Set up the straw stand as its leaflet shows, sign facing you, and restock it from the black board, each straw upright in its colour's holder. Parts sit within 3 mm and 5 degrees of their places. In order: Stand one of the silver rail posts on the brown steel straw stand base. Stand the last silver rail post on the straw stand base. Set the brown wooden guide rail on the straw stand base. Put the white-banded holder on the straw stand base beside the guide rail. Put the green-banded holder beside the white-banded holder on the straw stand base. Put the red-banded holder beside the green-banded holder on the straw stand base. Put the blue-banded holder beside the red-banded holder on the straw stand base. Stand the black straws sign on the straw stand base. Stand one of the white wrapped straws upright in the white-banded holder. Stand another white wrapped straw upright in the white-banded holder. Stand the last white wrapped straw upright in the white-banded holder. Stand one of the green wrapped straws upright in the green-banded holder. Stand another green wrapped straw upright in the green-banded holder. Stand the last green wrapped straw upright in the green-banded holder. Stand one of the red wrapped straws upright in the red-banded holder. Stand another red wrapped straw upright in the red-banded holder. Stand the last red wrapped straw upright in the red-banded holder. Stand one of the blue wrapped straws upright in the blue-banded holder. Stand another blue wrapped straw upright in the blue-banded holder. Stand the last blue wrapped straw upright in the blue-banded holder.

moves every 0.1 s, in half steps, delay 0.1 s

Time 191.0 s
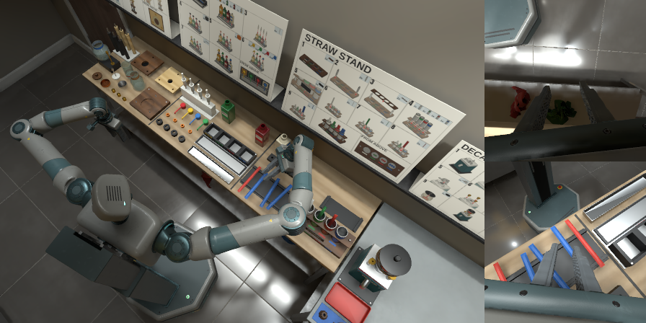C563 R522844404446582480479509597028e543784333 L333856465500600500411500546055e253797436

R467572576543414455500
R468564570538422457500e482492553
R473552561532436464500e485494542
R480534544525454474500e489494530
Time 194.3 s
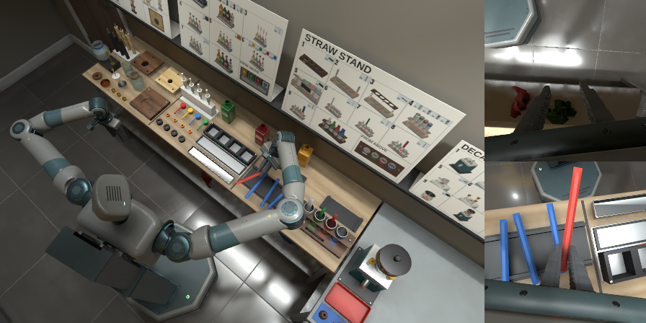C563 R519851409459590482452495588013e542785337 L333855465500600500411500546055e253797436

R540410422458580554500e517516432
R540410422456580554500e514512425
R542410425455580553500
R546410426455580551500
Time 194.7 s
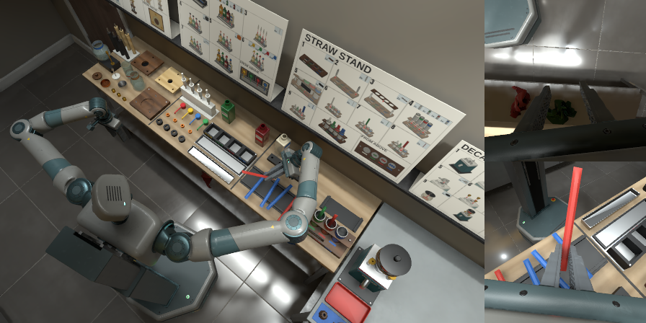C563 R525837397429570489493508599013e545787325 L333855465500600500411500546055e253797436

R547410429455578551500
R551410430457578552500
R550410432456578554500
R549416435458574554500
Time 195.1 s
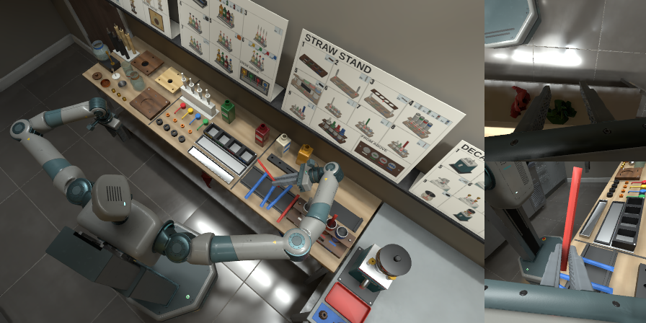C563 R533823386413548510529534589013e547790309 L333855465500600500411500546055e253797436

R537438453469554541500
R521464471
hold
hold
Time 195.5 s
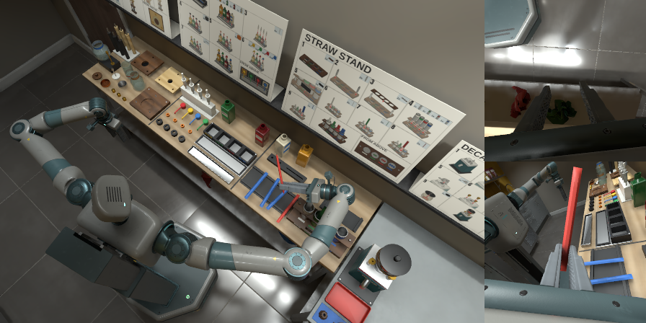C563 R538814379410532529543555572013e546793293 L333855464500600500411500546055e253797436

hold
hold
hold
hold
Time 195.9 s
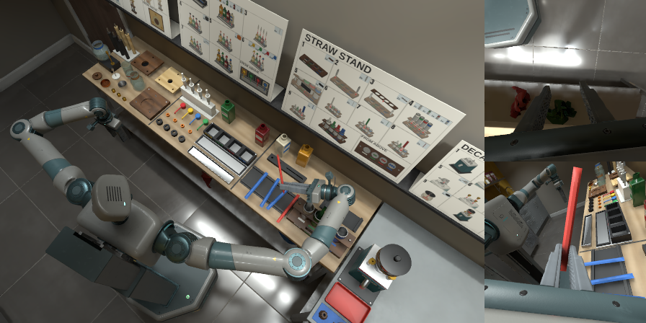C563 R539814379410532530543556571013e546793293 L333855465500600500411500546055e253797436

R514478481488522519500
R533458462476544539500
R549444444468562557500
R557444438467566567500
R560452439469566574500
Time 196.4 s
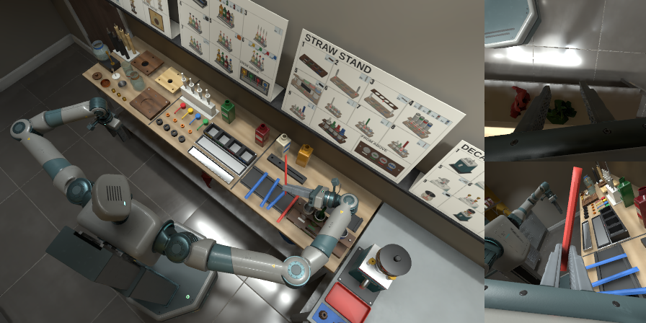C563 R542810375412522542545569557013e544796283 L333856465500600500411500546055e253797436

R564460442470562579500
R566468441473560582500
R569472439475558582500e433558377
R569476439478556585500e427562382
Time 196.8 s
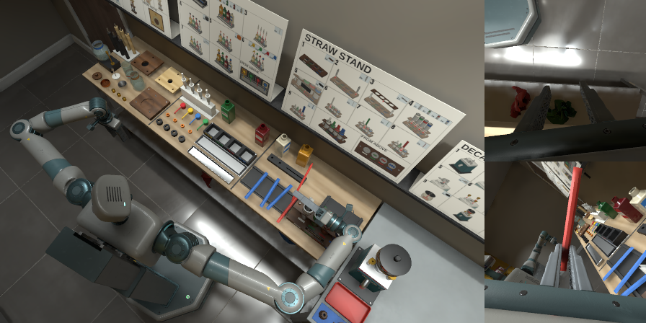C563 R552803366428498569527591531013e537804263 L333855465500600500411500546055e253797436

R569478437480556586500
R571482438481554588500
R574484437481552588500
R574484435481552588500
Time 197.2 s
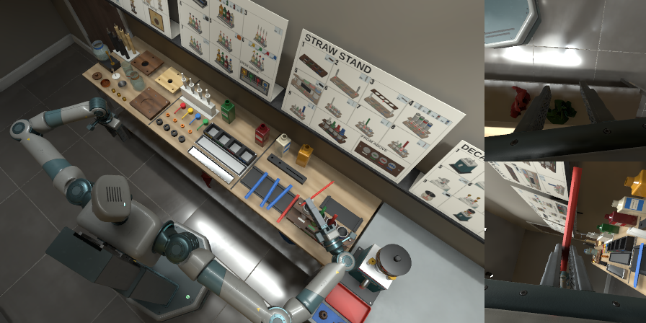C563 R563800356457481588489598516013e525813245 L333855465500600500411500546055e253797436

R572486434483550589500
R570490434483550591500
R568494433485550592500
R565498438487548592500
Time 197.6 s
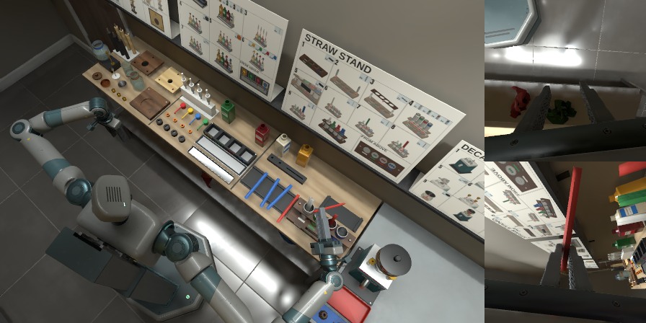C563 R575798347494478597448584516013e511813230 L333855465500600500411500546055e253797436

R557502442488546593500
R548508454490542593500
R536512463494538596500
R530516478496536595500
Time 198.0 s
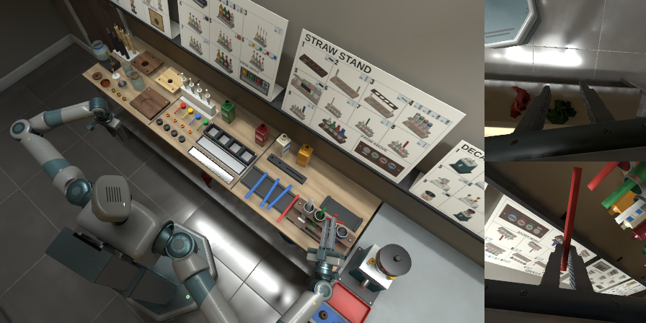C563 R585799337527490596419551528013e500801221 L333855465500600500411500546055e254797436

R528520492497534591500e484368512
R532518520499526571500e512398529
R535514548499516546500e542442542
R534508559e550478540
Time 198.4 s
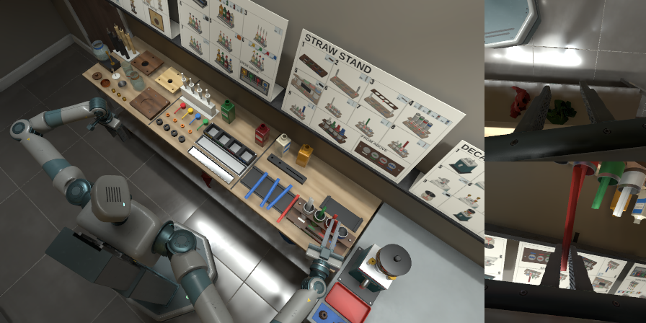C563 R590801336544509589410509543013e496781221 L333855465500600500411500546055e254797436

R530504553500504508500e546500533
R519500533e531504522
hold
hold
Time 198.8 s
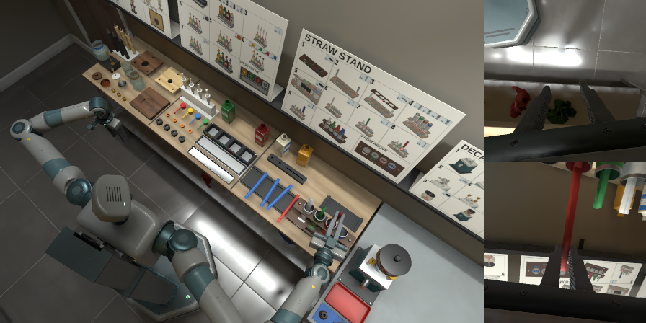C563 R595803344546514588411500547013e503778227 L333855465500600500411500546055e254797436

hold
hold
hold
R496516499
R496538499
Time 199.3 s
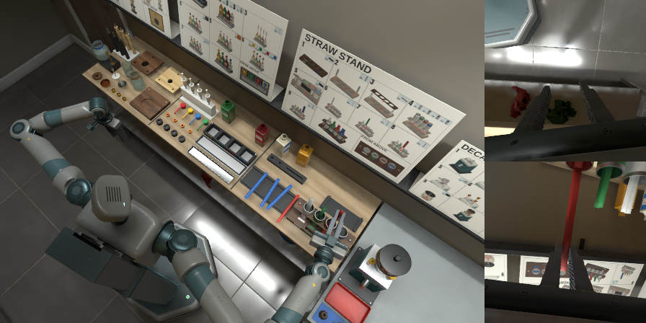C563 R595803345546514587412500547013e504779227 L333855465500600500411500546055e253797436

R498568501
R501592504498498501500
R503610505495500503500
R502616507493500504500
